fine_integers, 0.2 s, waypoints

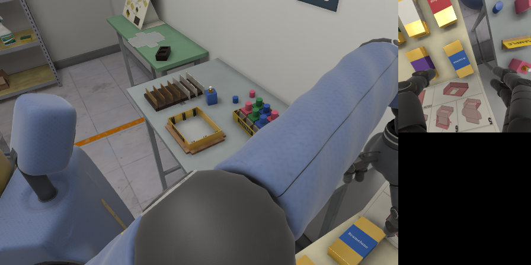R 781 -74 178, 0 0 -100, -5 100 0, 120, tips 0 -74 177, 15 69 178, -15 69 178. Base. Camera 413 -449 748, 0 76 -65, 99 -8 -8
78128,-7431,17763,732,-31379,-43,12037,0,-7389,17702,1517,6898,17838,-1517,6898,17838,0,0,0

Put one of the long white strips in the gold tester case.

78107,-7217,17947,540,-31383,-35,9401,0,-6199,17701,1517,5150,17830,-1517,5150,17831,0,1,1
